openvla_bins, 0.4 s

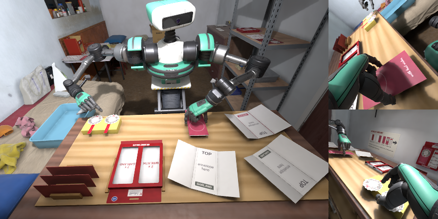R -341 0 790, 66 68 31, 39 4 -92, 19, tips 15 23 124, 15 71 126, 6 43 74, -10 41 66, -21 39 60. L 153 57 734, 4 80 60, 100 -4 -1, 57, tips 15 5 124, 15 -92 126, 6 -43 66, -10 -40 59, -21 -41 53. Base. Camera 542, -5 -80 -60

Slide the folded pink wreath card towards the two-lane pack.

128 128 128 128 128 128 51 128 128 128 128 128 128 128 128 128 128 128 128 128 128 128 59 113 118 130 129 128 113 128 128 128 128 128 128 128 127 128 128 127 127 128 128 127 128 128 128
